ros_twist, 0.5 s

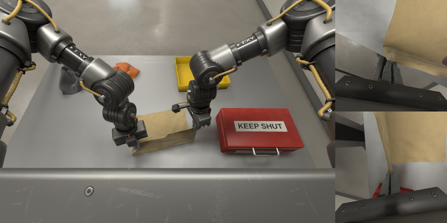R 371 -119 130, -19 -5 -98, 93 32 -19, 2. L 289 124 131, -19 -7 -98, 30 -95 1, 3. Base. Head 0 61. Camera 116 0 725, 48 0 -87, 0 -100 0

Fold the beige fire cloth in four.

right_twist: {linear: {x: -0.004, y: -0.002, z: -0.010}, angular: {x: -0.01, y: 0.01, z: -0.01}}
right_gripper: {position: 0.000}
left_twist: {linear: {x: -0.004, y: -0.002, z: -0.010}, angular: {x: 0.00, y: 0.01, z: 0.01}}
left_gripper: {position: 0.000}
cmd_vel: {linear: {x: 0.000, y: 0.000}, angular: {z: 0.000}}
head: {pan: 0.00, tilt: 0.00}
